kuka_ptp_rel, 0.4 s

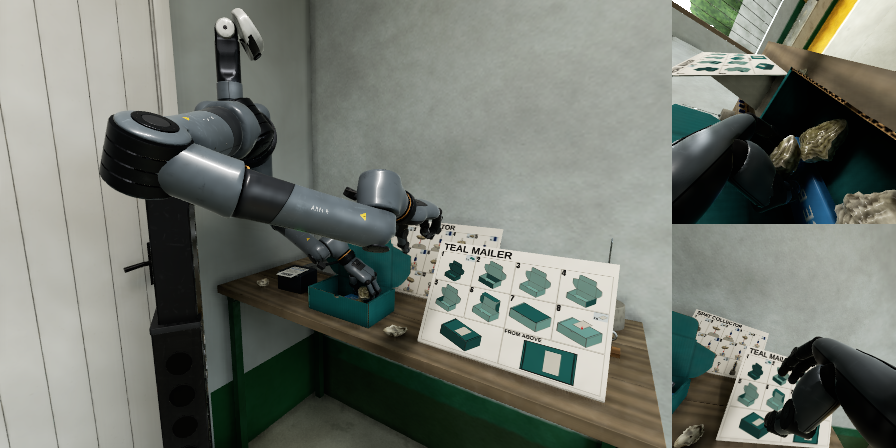R joints -57 64 25 124 -46 22 123, 399 -333 334, 34 40 -85, 89 16 43, 50, tips 17 14 124, 27 80 125, 6 80 124, -13 41 67. L joints 20 42 -71 102 0 -38 22, 466 52 48, 29 17 -94, -51 86 0, 31, tips 16 -22 123, 26 -72 124, 6 -67 124, -13 -42 57. Torso joints 857. Base. Camera -30 -960 501, 35 92 -18, 93 -36 -1

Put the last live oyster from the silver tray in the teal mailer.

L: GRIP(54.7)
L: SET_thumb({thumb_x -0.1, thumb_y 10.2, thumb_z -0.3})
L: SET_index({index_x 1.5, index_y -8.8, index_z -0.3})
L: SET_middle({middle_x 0.0, middle_y -12.9, middle_z -0.1})
L: SET_ring({ring_x -0.2, ring_y 0.2, ring_z 4.6})
